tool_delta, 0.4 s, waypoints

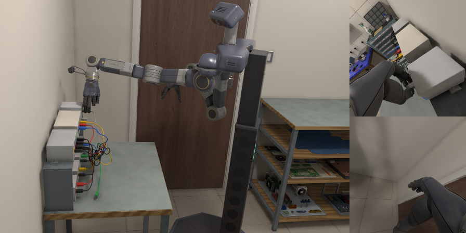R 34 700 2129, 0 100 0, -95 0 30, 96, tips 15 -12 123, 21 106 124, 4 106 125, -13 107 122, -28 104 102. L -376 613 1606, -4 100 -4, -17 3 98, 9, tips 15 -35 124, 22 -59 125, 6 -59 125, -10 -43 56, -22 -42 51. Base. Camera 834, 3 36 93, 100 -8 0

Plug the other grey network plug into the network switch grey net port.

R500500500 L508503501500498496491t506462480i497522490m500520489r500500500l500500500 B500500500
